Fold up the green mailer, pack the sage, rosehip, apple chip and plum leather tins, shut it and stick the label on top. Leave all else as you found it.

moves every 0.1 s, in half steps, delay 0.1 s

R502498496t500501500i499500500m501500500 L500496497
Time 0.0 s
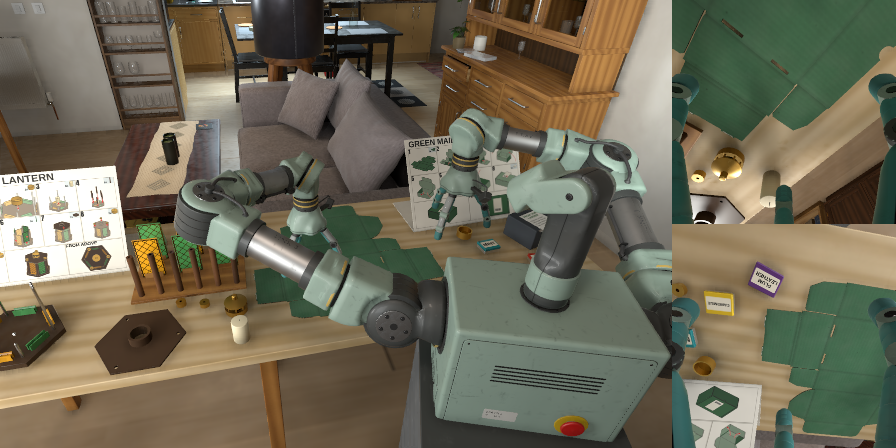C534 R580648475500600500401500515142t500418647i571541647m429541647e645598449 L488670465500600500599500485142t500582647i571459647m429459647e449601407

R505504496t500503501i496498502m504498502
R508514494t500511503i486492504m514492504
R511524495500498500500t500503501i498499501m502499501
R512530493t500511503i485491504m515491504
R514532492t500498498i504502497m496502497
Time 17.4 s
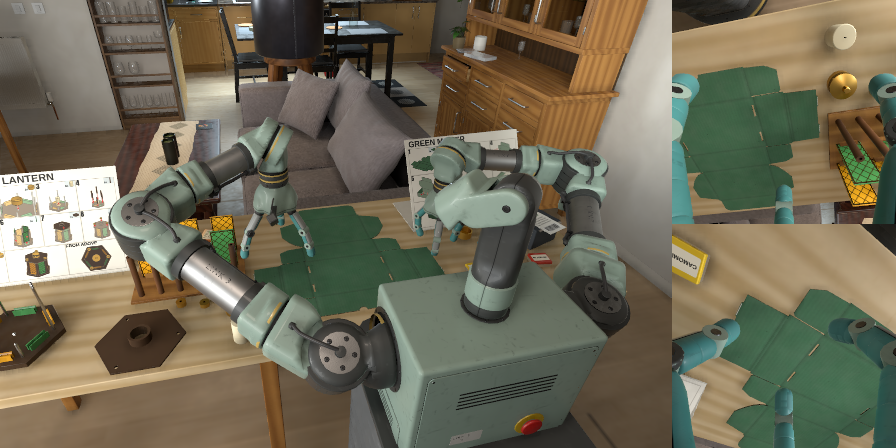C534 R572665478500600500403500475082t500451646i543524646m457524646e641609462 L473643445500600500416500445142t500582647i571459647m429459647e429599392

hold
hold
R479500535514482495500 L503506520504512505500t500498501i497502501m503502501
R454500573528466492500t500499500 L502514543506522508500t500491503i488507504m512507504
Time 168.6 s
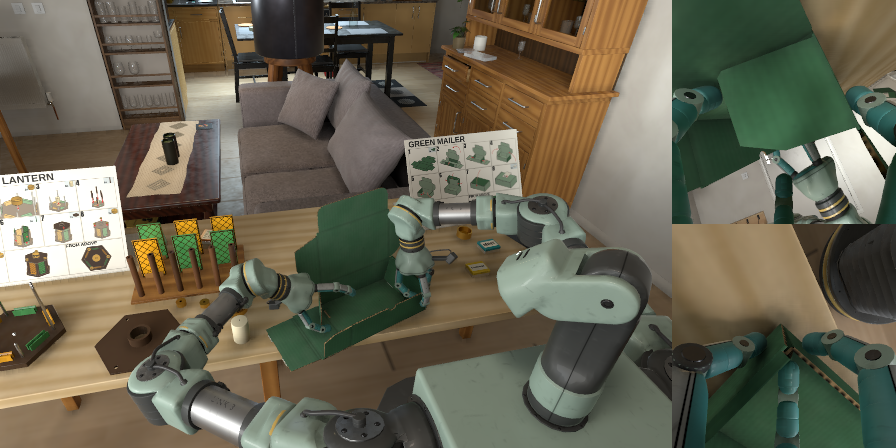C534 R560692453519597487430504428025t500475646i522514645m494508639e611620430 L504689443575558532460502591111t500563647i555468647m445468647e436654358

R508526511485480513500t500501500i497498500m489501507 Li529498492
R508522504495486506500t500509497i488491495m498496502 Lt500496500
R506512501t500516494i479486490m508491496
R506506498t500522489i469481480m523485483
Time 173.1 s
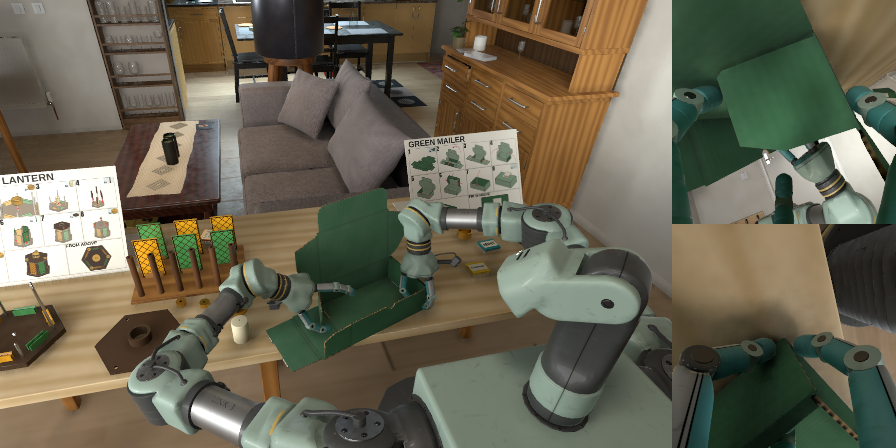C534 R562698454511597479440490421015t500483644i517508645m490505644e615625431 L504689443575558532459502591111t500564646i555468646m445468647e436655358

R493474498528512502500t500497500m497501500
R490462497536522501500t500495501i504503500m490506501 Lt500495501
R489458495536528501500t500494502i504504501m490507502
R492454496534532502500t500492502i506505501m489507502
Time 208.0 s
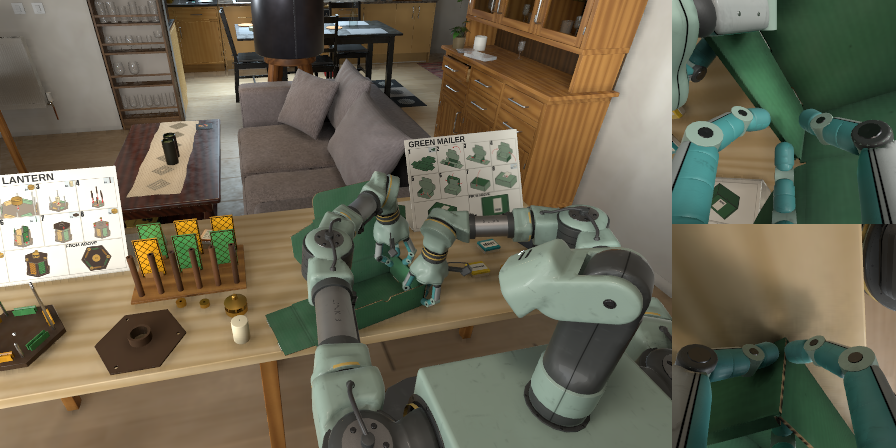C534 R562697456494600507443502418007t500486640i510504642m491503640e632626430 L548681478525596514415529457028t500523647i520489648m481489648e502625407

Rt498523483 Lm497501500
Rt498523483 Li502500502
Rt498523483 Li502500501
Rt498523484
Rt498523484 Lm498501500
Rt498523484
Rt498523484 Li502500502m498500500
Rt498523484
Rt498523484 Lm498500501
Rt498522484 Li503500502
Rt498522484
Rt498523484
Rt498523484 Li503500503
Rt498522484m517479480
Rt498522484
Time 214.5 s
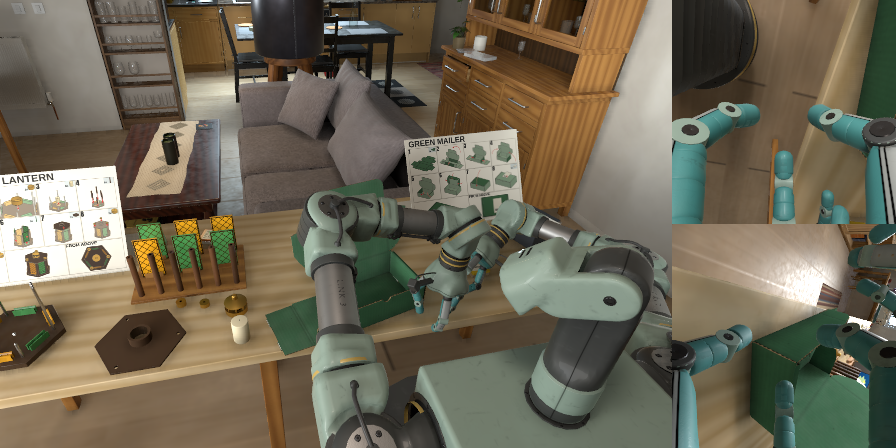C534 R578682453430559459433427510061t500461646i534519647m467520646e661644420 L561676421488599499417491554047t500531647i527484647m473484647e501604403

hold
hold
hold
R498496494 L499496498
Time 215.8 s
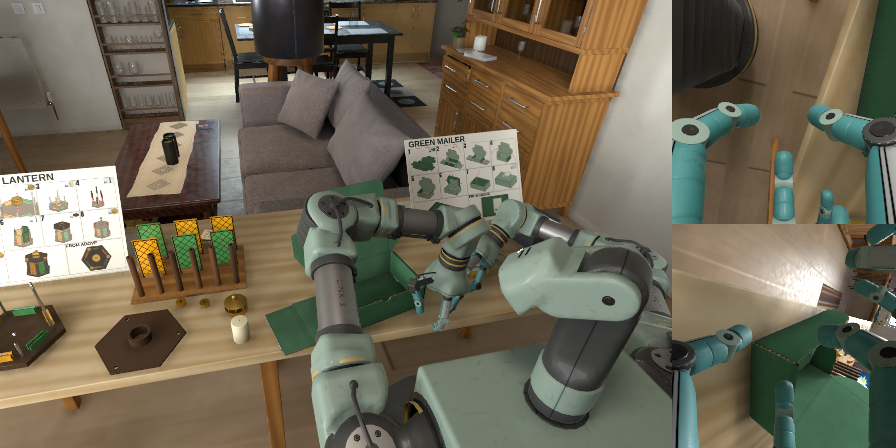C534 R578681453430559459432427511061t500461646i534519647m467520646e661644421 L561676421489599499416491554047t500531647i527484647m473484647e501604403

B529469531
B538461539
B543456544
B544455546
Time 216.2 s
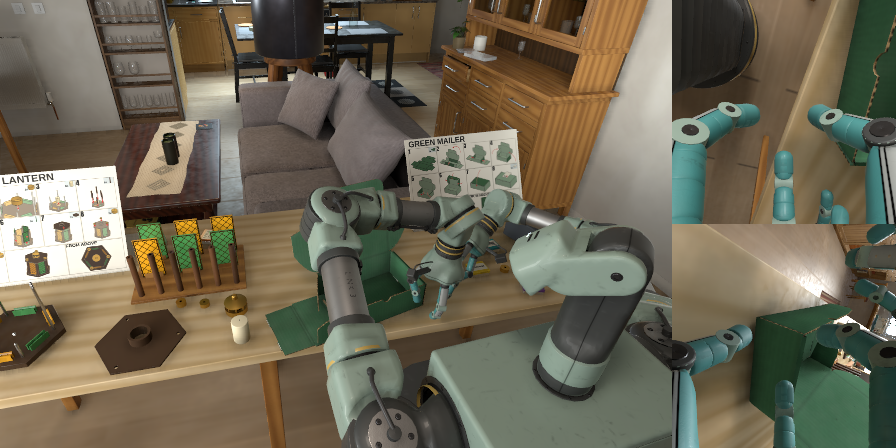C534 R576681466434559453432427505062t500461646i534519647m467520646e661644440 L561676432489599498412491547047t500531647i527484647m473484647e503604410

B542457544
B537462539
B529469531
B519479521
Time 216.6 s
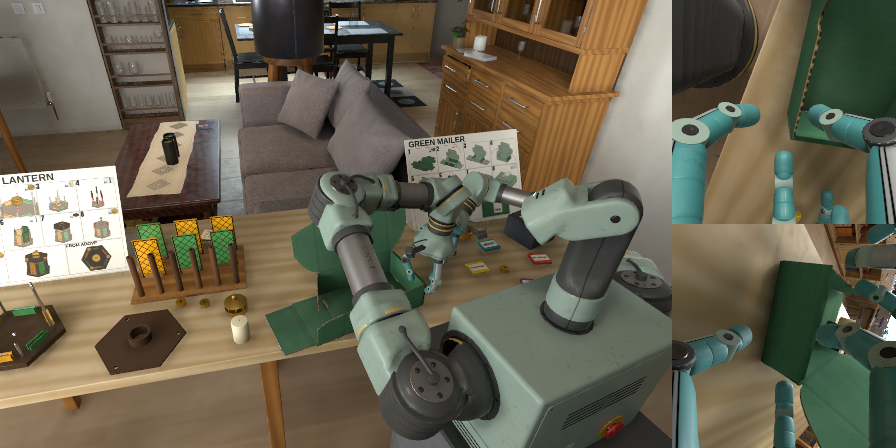C534 R571682487440558445432427497062t500461646i534519647m467520646e658643471 L561676452489599496407491536047t500531647i527484647m473484647e505604422

hold
hold
hold
hold
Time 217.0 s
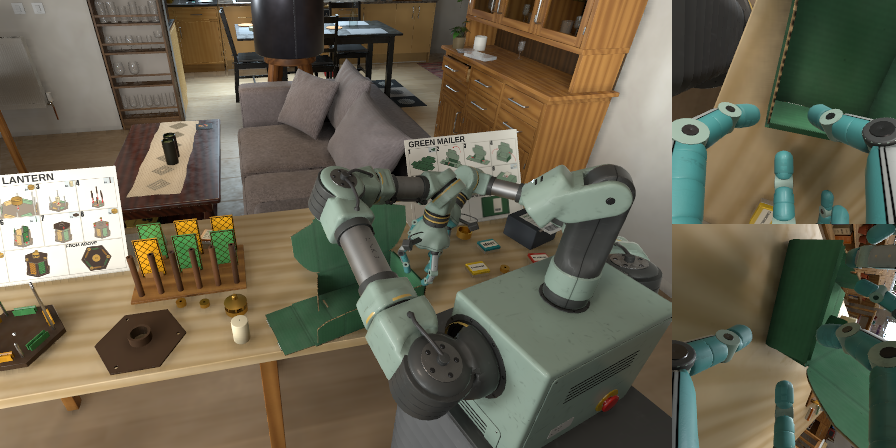C534 R569682493442559443432427494062t500461646i534519647m467520646e657643480 L560676457489599496406491533047t500531647i527484647m473484647e505604425

hold
hold
hold
hold
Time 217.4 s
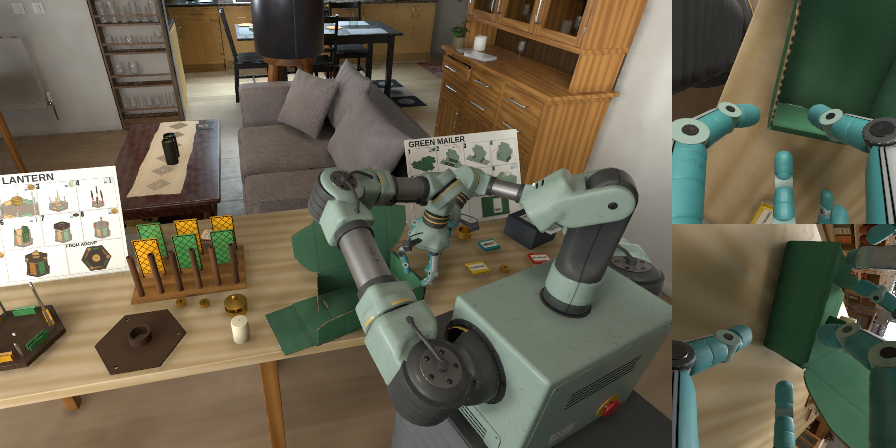C534 R569682493442559443432427495062t500461646i534519647m467520646e657644480 L559676457489599496406491533047t500531647i527484647m473484647e506604425

hold
hold
hold
hold
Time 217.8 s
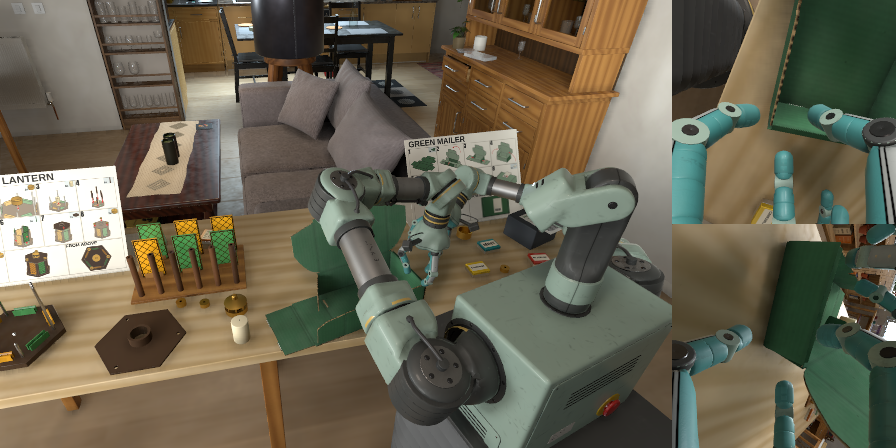C534 R569681492442559443432427494062t500461646i534519647m467520646e657644480 L559676457489599496406491533047t500531647i527484647m473484647e506604425

R480506500 L502510496502498499500t500497499i496502499m503502499
R458514501 L505522494505494496500t500493498i491505497m508505498
R440520497 L507534492505492494500t500499500i498501500m501501500
R436518490 L507536492505490494500t500495499i494503498m506503498
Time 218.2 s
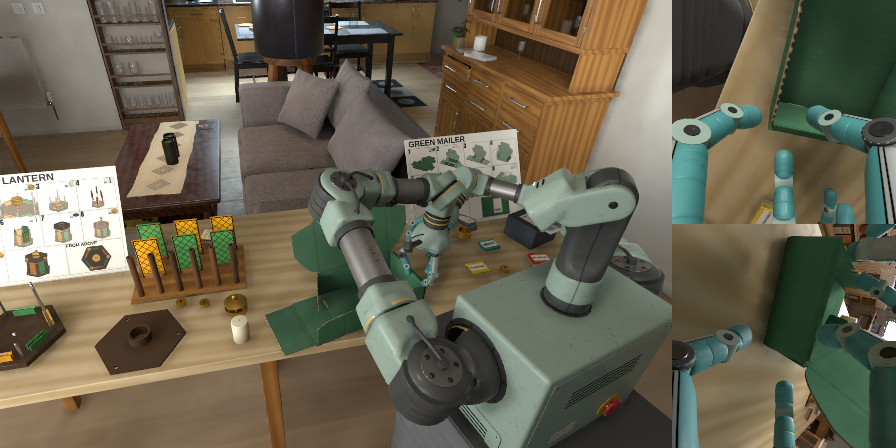C534 R566683493442559443432427495062t500461646i534519647m467520646e654644481 L560678457490599497406491532040t500528646i524486646m476486646e505605425

R439512481 L507542492504490495500t500499501i500500501m501500501
R444506474 L507548492504488495500t500499500i498501500m502501500
R452500471 L506558495504486495500t500494498i492505497m508505497
R458498474 L505560496504484495500t500496501i497502501m503502501
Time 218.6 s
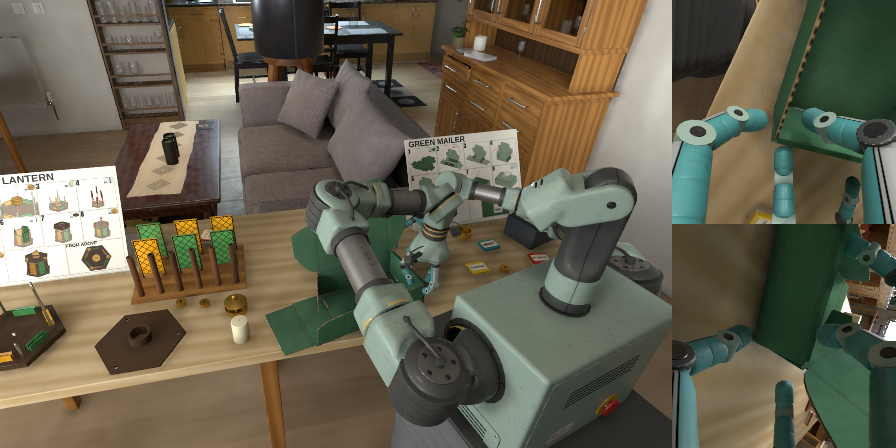C534 R555686490442559443432427494062t500461646i534519647m467520646e645647482 L562686456494600499403494525033t500526646i521488646m479488646e503614427

R473496483 L503556498502486496500
L502546496500488497500t500501501i503498502m497498502
L502528496500494497500t500496498i494503498m505503498
Lt500499500i499500500m501501500
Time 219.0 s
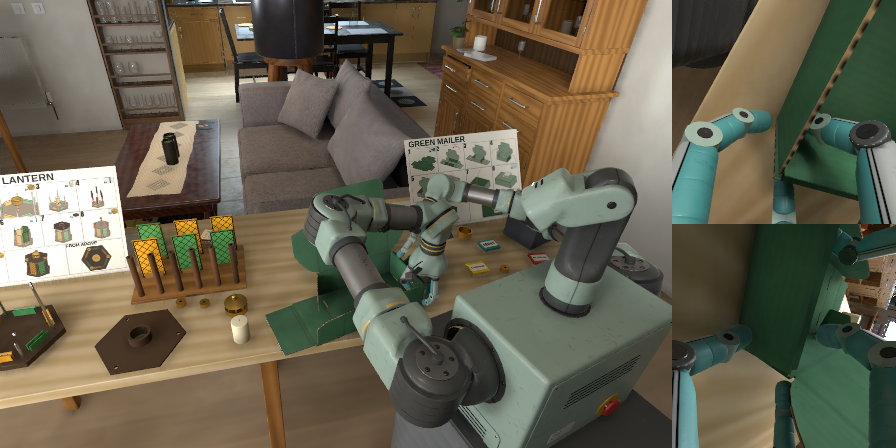C534 R550686488442559443431427494062t500461646i534519647m467520646e643647482 L562695456496600499402496518026t500522647i518490646m482489646e503620428

Li500500501
Lt500499501i499501501m501501501
L499498498t500496500i497502500m503502500
Lt500495500i496503500m504502500
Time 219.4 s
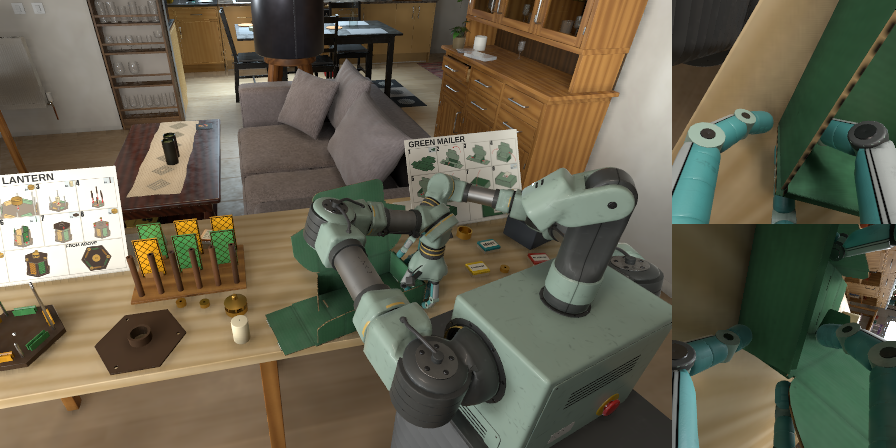C534 R550686488442559443432427494062t500461646i534519647m467520646e643647482 L562697456497600499401497516022t500520647i516491647m484491646e503621428

Lt500495500i496503500m504502500
Lt500495500i496502500m504502500
Lt500495500i495502500m504502500
Lt500497500i495502500m500501500
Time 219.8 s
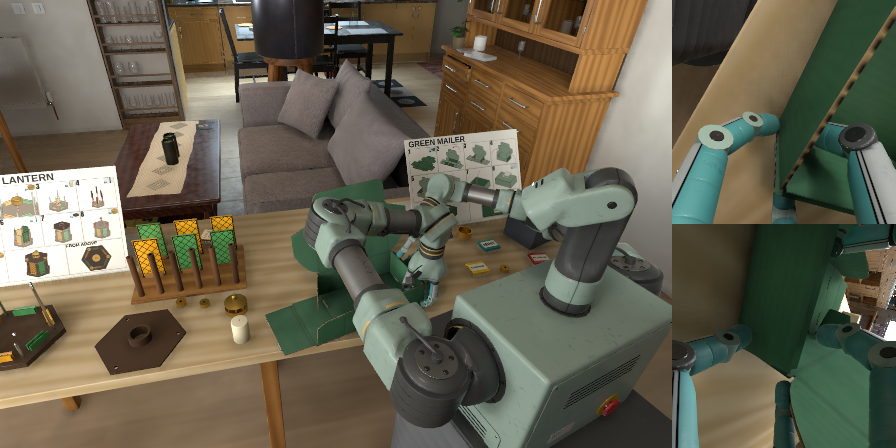C534 R550686488442559443432427494062t500461646i534519647m467520646e643647482 L562697456497600499401497516011t500514647i511494647m488493647e503621428

Lt500501500i498501500m499500500
Lt500494496i493505495m508505495
Lt500487493i487508490m516509490
Li487508491m516509491
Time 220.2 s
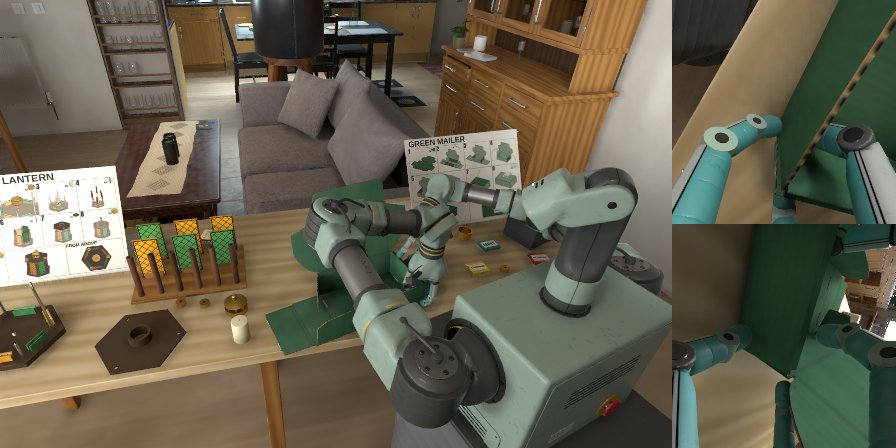C534 R550686488442559443432427494062t500461646i534519647m467520646e643647482 L562697456497600499401497516007t500512646i508495646m488494646e503621428

hold
Lt500490495
hold
Lt500489495i487507492m515509491
hold
Lt500489494m516509490
Lt500488494i486508491
R499498496 Lm517510490
R502500489500498500500 Li485508490m517510489
R504502482 Lt500488493
R505500484 Lt500487493i484509490m518511489
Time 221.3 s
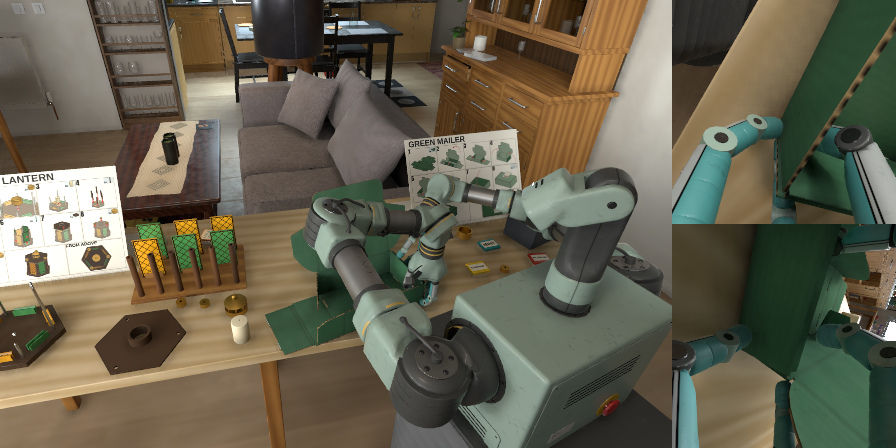C534 R550686487442559443432427494062t500461646i534519647m467520646e643647482 L562697456497600499401497516005t500511646i508495645m489494646e503621428

R502500489
R500506493 Li484509489m518511488
R497518492m501499500 Li483509488m519512487
R496524491 Lt500486492
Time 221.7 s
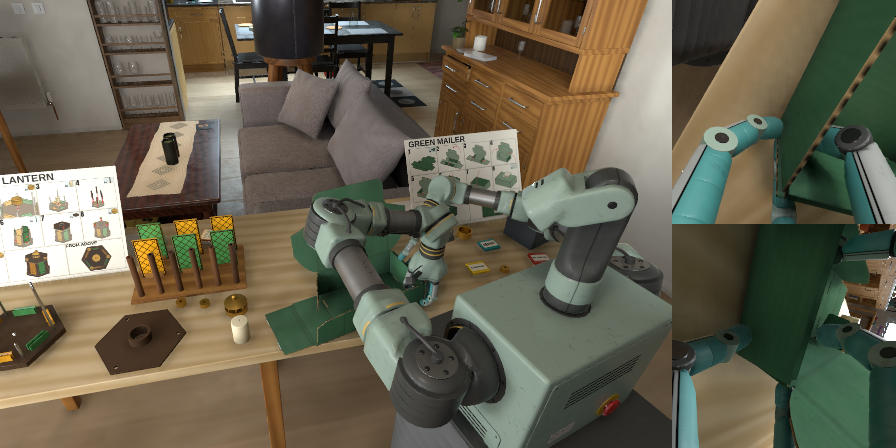C534 R551687486443559443432427494062t500461646i534519647m465520646e644648482 L563697456497600499401497516005t500510646i508495646m490494646e503621428

R495526489
R496518491
R498510494i499497500
Rm502499500
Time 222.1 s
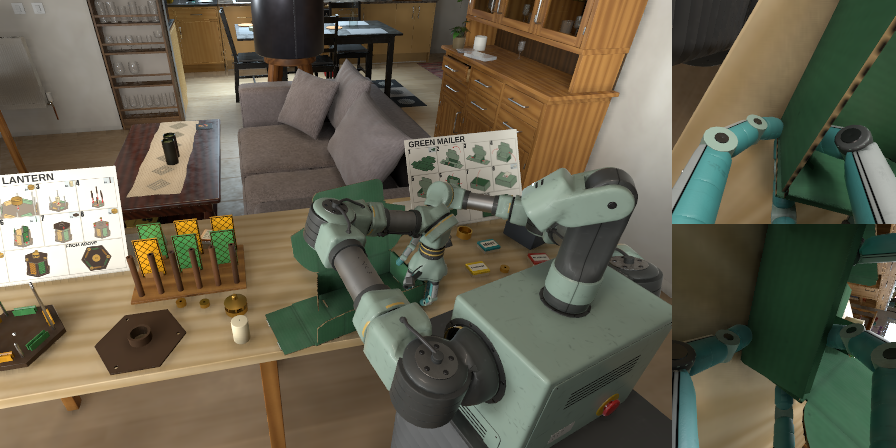C534 R550691485442558443432427494064t500461646i535523647m465520647e644650481 L562697456497600499401497516005t500510646i508495645m490494646e503621428

Ri498495499
Rm502498500
Ri497494499
Ri497494499
Ri497493499m503498500
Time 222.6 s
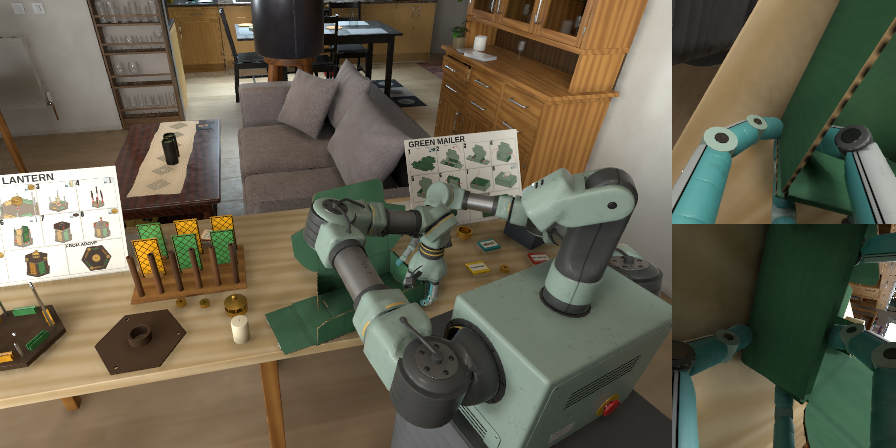C534 R550691485442558443432427494064t500461646i535522647m465520647e644650481 L563697456497600499401497516005t500510646i508495645m490494646e503621428

hold
Ri497493500m503499500
R503488498i496492500
R503476498
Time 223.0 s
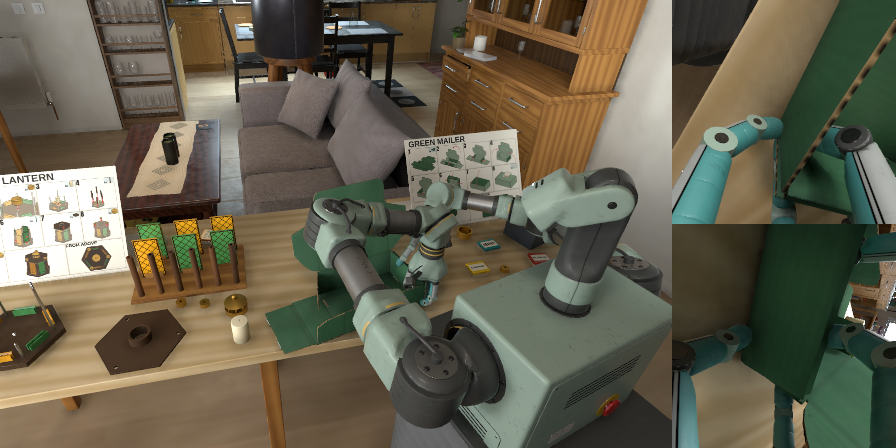C534 R550691485442558443432427494063t500461646i535521647m466519647e644650481 L563697456497600499401497516005t500510646i508495645m490494646e503621428

R510470500i496492499
R514470499
R516480501
Ri497497498m505501499
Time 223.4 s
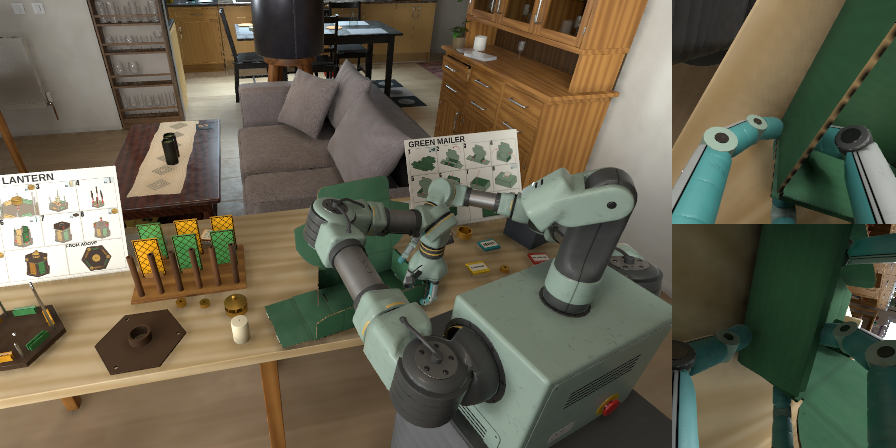C534 R551687485442559443432427494061t500461646i534517647m465518647e645648481 L563697456497600500401497517005t500510645i508495645m490493646e503621428

R503502498
R500512497m505502499 Lt499487493i482509488m519514486
R500522497i498498499
R500524497m505503500
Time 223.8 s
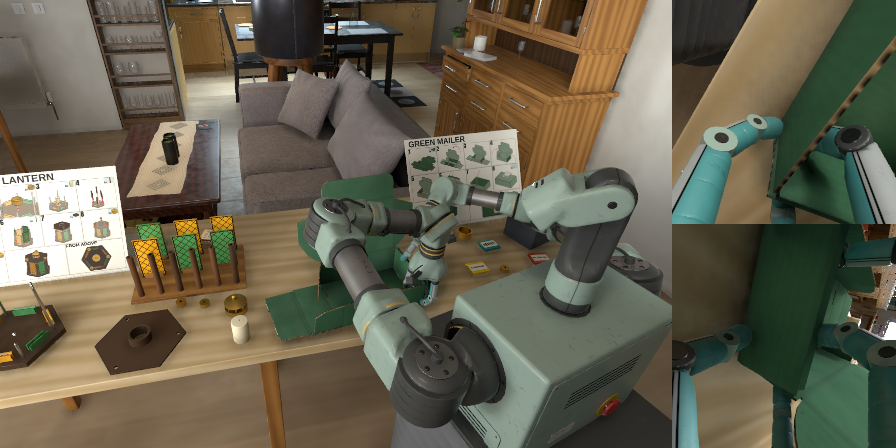C534 R552687486442559443432427494061t500461646i533518647m465518647e646648481 L563697456497600500401497517005t500510645i508495646m490493646e503621428

R500518497m506503500
hold
hold
hold
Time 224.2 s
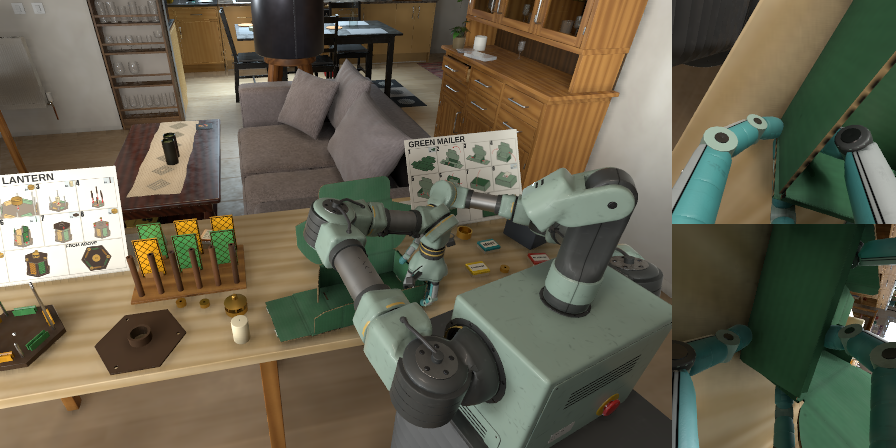C534 R552690486442558443432427495063t500461646i534522646m466520647e645650481 L563697456497600499401497517005t500510645i508495646m490493646e503621428

Ri497493499
Ri497492499
hold
Ri497491499m504500499
hold
Ri497491499
R496500501i497490499m504500500 Lt499487493i481508488m519515486
R492494506
R489482505
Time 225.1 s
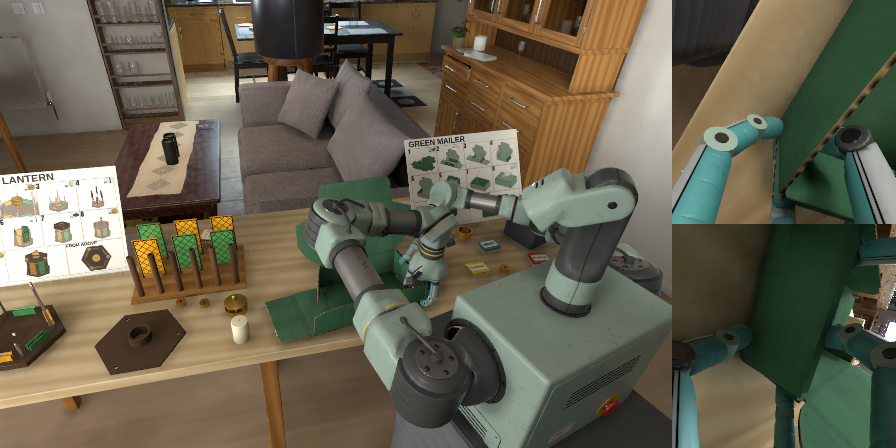C534 R552690486442558443432427495062t500461646i535521647m467520646e644650481 L563697456497600499401497517005t500510645i508495646m490493646e503621428

R490472503i495491499m502500500
R493474500
R499482498500500500500m501500500
R508490501500506500500
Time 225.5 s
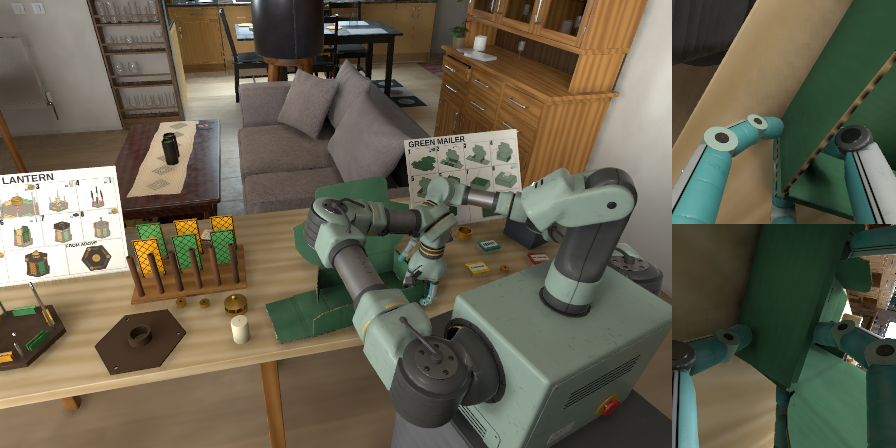C534 R550687487442559443432427494058t500461646i533514646m469520646e643648482 L562697456497600499401497517005t500510646i508496645m490493646e503621428

R517492503500514500500i499499499m499500500
R517494503i500501500 Lt499487493i482507489
Ri501502500m498500500
R502498496500502500500i503504501m498500500
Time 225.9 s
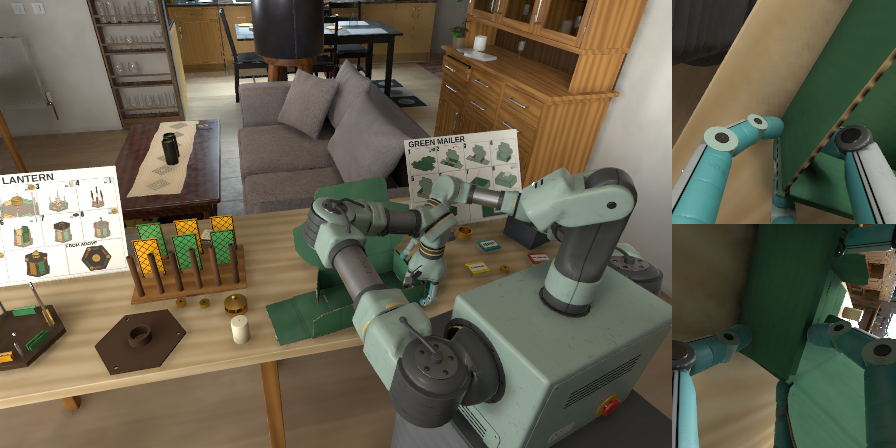C534 R552686488439559446431427498057t500461646i531513646m468520647e647648481 L562697456497600499401497517005t500510646i508496645m490493646e503621428

Ri502506501
hold
Ri501503500
hold
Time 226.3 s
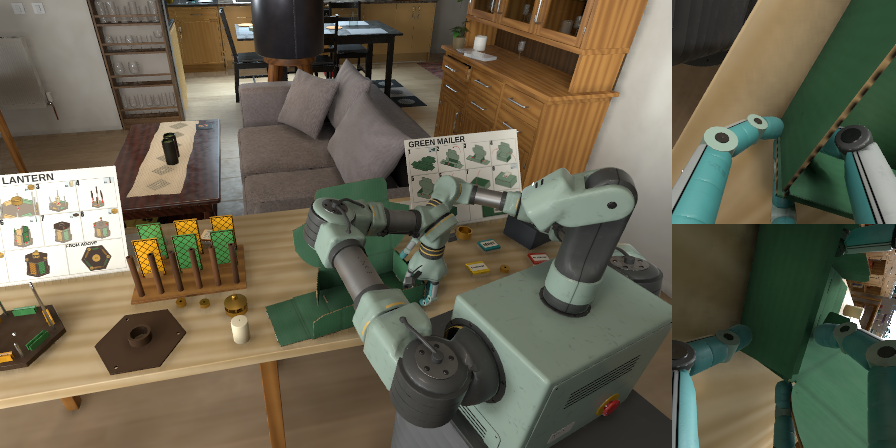C534 R553686488439559447431427499061t500461646i533519647m466520647e648648481 L562697456497600499401497517005t500510646i508496645m490493646e502621428

Lt499487493i482506489m519516486
R501498492
R504498485
R507500480
R507500480
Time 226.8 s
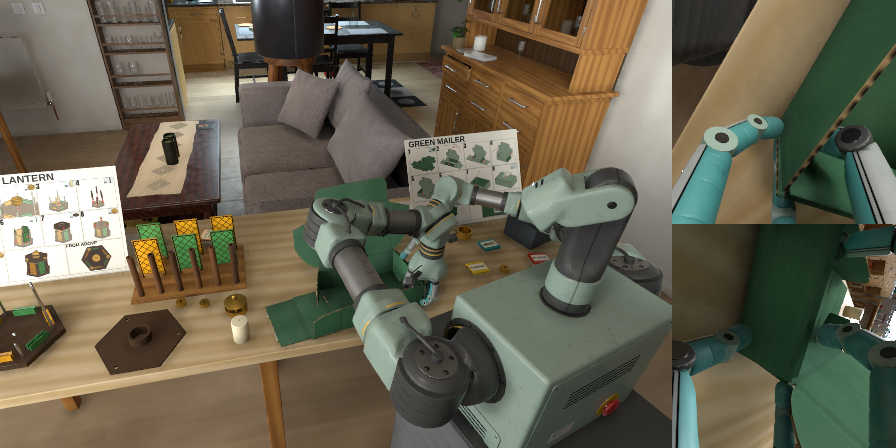C534 R553686487439559447431427499062t500461646i534519647m466520647e649648481 L562697456497600499401497517005t500511646i508496645m490494646e503621428

hold
R502498489m503498500
Rm505497500
hold
Rm507496499
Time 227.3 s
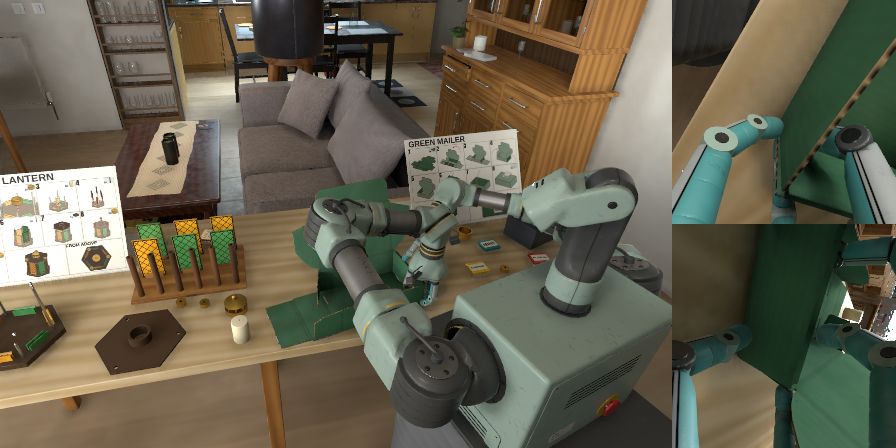C534 R554687486439559447432427499065t500461646i534519647m462522647e651649481 L563697456497600499401497517005t500511646i508495646m490494646e503621428

Rm507495499
Rm508495499
Rm508494499
R500498490500502500500m509494499
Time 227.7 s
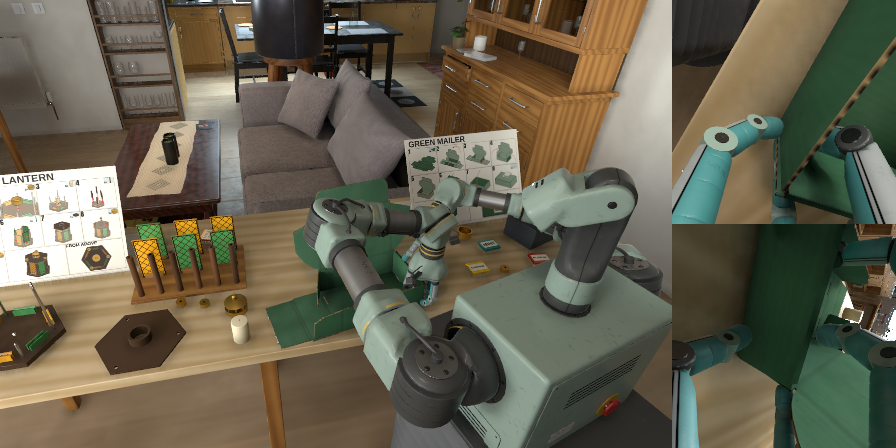C534 R554687486438559447432427499064t500461646i534519647m463522647e651649481 L563697456497600499401497517005t500511646i508495646m490494646e503621428

R502498486500504500500
R502502486m509494498
R502506489
hold
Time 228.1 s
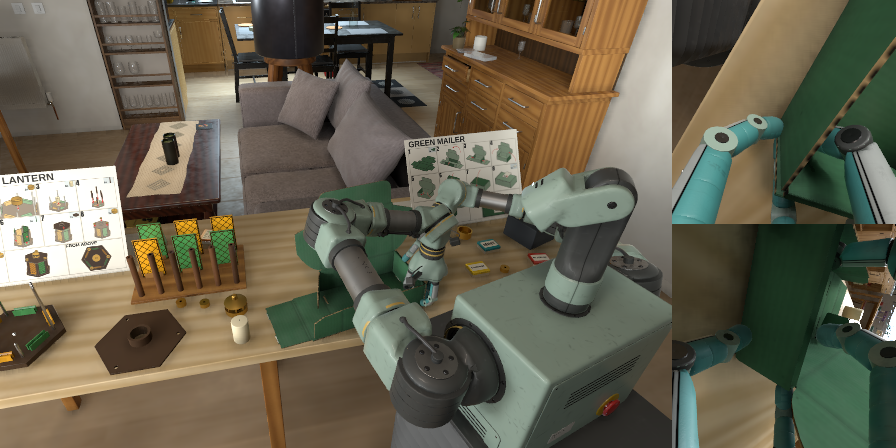C534 R554687485437559449432427500063t500461646i534519647m465521647e653649480 L563697456497600499401497517005t500511646i508495646m490494646e503621428

R500506493
R500508493m507493498
R500514493
R501518492
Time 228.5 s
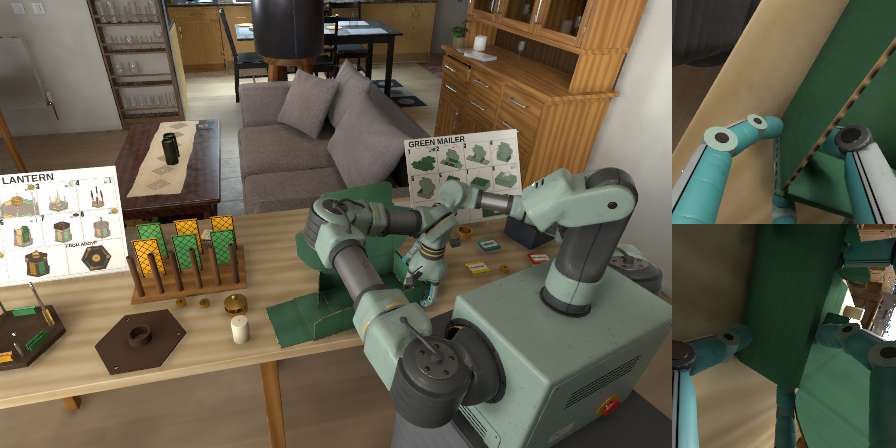C534 R554687485437558449432427500062t500461646i534519647m467521646e653650480 L563697456497600499401497517005t500510646i508495646m490494646e503621428

R501522492m506492499
R503524490 Lt499487493i482505490m518516486
R503526490i498496500
hold
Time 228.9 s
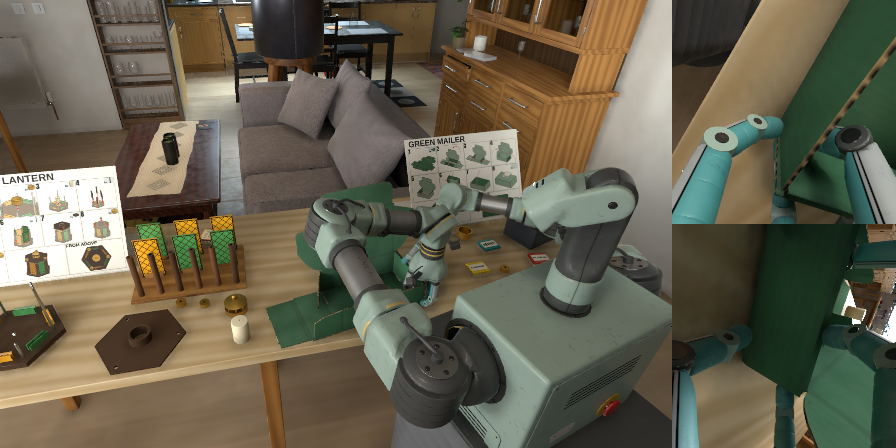C534 R554690485437558449432426501066t500461646i536526647m466520646e653651480 L563697456497600499401497517005t500511646i508495646m490494646e503621428

R501516492i495492500m507493499
Ri494490500
Ri493489499
Ri492487499
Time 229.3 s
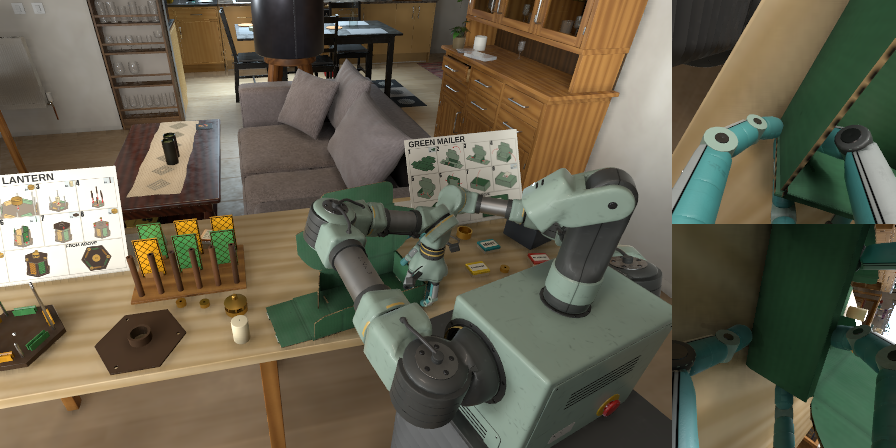C534 R554691484437558449432426501067t500461646i537528647m466520646e653652480 L563697456497600499401497517005t500510646i508495646m490494646e503621428

Ri491486498
Ri490485498
Ri490484498m508493499
Ri490483497
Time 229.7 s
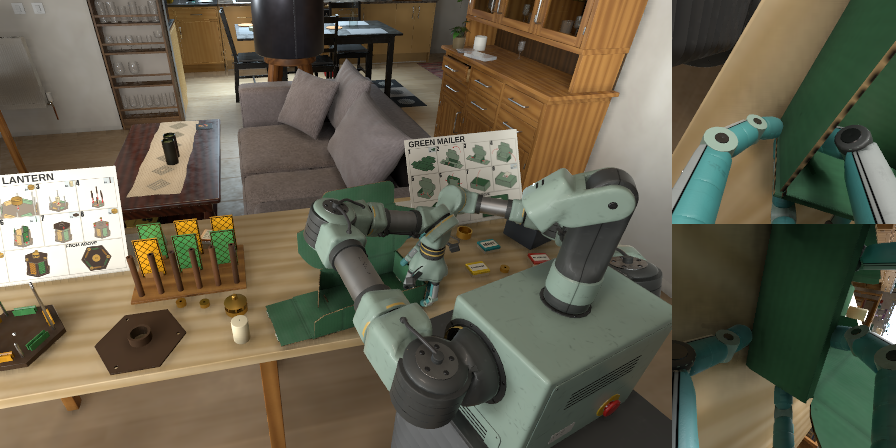C534 R554691484437558449432426501066t500461646i536527647m465519646e653652480 L563697456497600499401497517005t500510646i508495646m490494646e503621428

Ri490483497
R498502497i490482497
R494492502i490481496m509495499
R490480507i490480496
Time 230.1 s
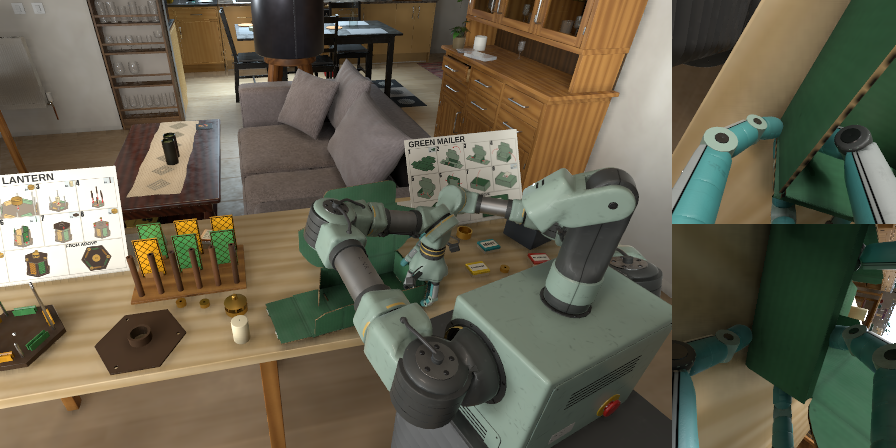C534 R554691484436558449432426501064t500461646i536524647m465517646e652652480 L563697456497600499401497517005t500510646i508495646m490493646e503621428

R490470510i489481496m509498499
R496464508m508499499
R501466504502498499500i489487495m506501499
R503476500i492494496m505502499
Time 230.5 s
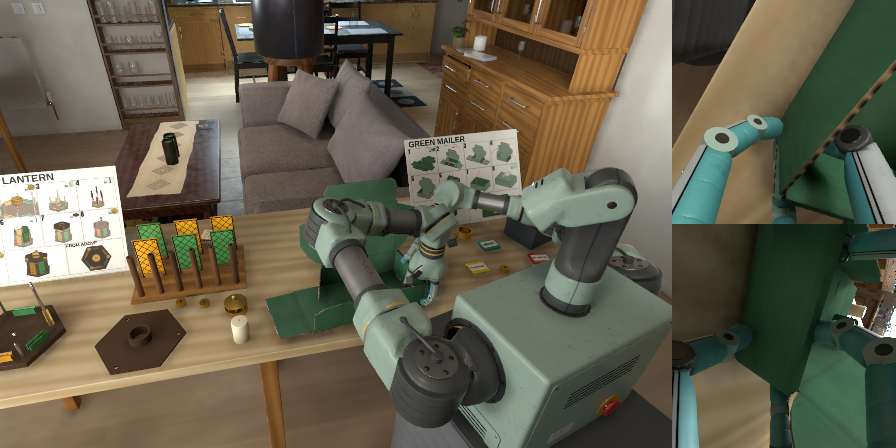C534 R553687486437558449432427501054t500461646i531510646m468513646e651649481 L563697456497600499401497517005t500510646i508495646m490493646e503621428

Ri496498498m504503500
Ri499501499m504504499 Lt499487493m518517485
Ri501503500m504504499
Ri502505501m504504499
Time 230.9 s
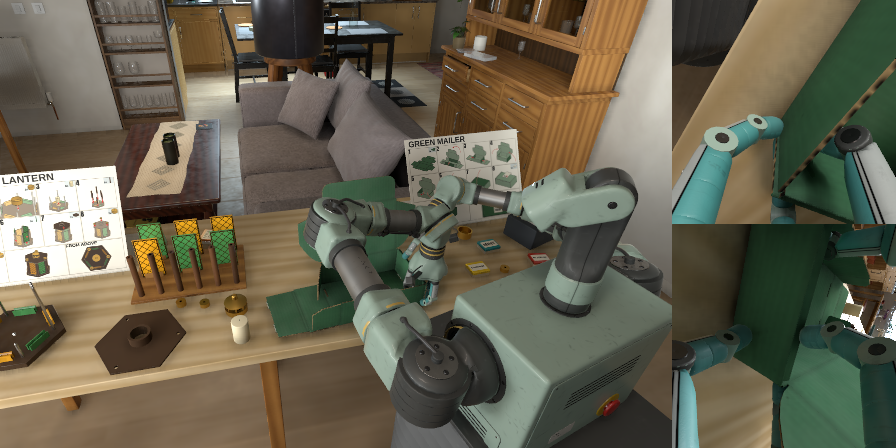C534 R553685487438559449431427500052t500461646i527508644m468516647e651648481 L563697456497600499401497517005t500510646i508495646m490493646e503621428

Ri503505502m503503500
Ri505504502
Ri504506502m502500500
Ri503506501
